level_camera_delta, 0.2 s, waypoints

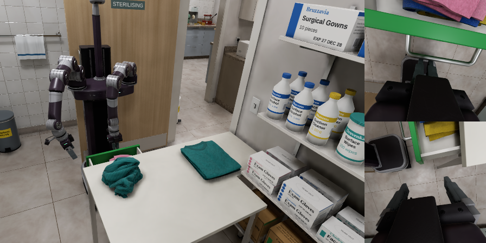R -571 974 1248, 29 94 18, 51 1 -86, 94. L -364 1100 1471, 10 99 -14, -86 1 -51, 12. Base. Camera 1815, 5 48 87, 99 -10 0

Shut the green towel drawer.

R500500500500500500500 L506499482496501499499 B500500500
